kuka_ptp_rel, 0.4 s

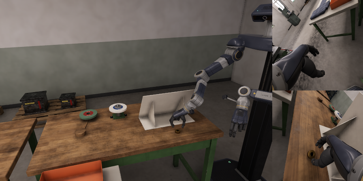R joints 0 57 -79 47 21 -71 91, 616 -42 59, -2 1 -100, 85 -52 -2, 50, tips 15 14 124, 24 79 125, 7 79 125, -10 40 66, -22 38 59. L joints 59 62 -113 119 19 -97 106, 403 231 151, -1 0 -100, -76 -65 1, 66, tips 15 -6 124, 24 -87 125, 6 -87 125, -9 -40 66, -21 -39 59. Torso joints 745. Base. Camera 1157 928 782, -22 -90 -38, -97 25 -3

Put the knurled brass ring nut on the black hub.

R: PTP_REL {A1 0.20, A2 -0.37, A3 -0.89, A4 -0.33, A5 -0.67, A6 1.28, A7 0.05}
R: GRIP(50.2)
L: PTP_REL {A1 -0.02, A2 0.02, A3 0.05, A4 -0.01, A5 0.04, A6 -0.01, A7 -0.03}
L: GRIP(65.9)
